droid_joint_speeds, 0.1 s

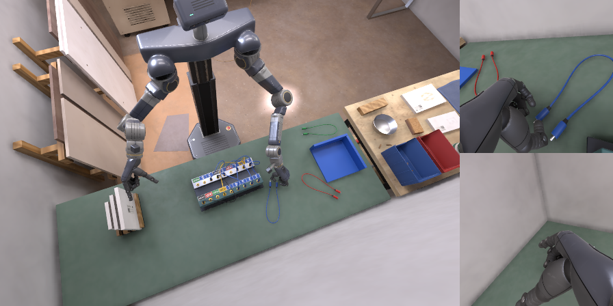R joints 66 65 -45 105 31 -88 93, 555 -431 1278, 73 22 -64, 29 -96 0, 72, tips 15 -12 123, 15 105 124, 7 43 74, -10 41 66, -21 39 60. L joints 32 56 -86 56 22 -47 92, 675 214 882, 22 -27 -94, -79 -62 0, 14, tips 17 -26 106, 17 -67 107, 6 -43 74, -10 -40 66, -22 -39 60. Torso joints 693. Base. Camera 821 -166 2131, -32 13 -94, 35 94 1

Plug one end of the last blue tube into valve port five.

[0.01, -0.02, -0.01, 0.01, -0.01, 0.01, 0.00, 0.25, 0.000, 0.000, 0.000, 0.000, 0.000, 0.000, 0.000, 0.000, 0.000, 0.000, 0.000, 0.000, 0.000, 0.000, 0.000, -0.05, -0.10, -0.03, -0.24, -0.03, 0.28, -0.08, 0.85, 0.000, 0.000, 0.000, 0.000, 0.000, 0.000, 0.000, 0.000, 0.000, 0.000, 0.000, 0.000, 0.000, 0.000, 0.000, 0.008, 0.000, 0.000, 0.00]
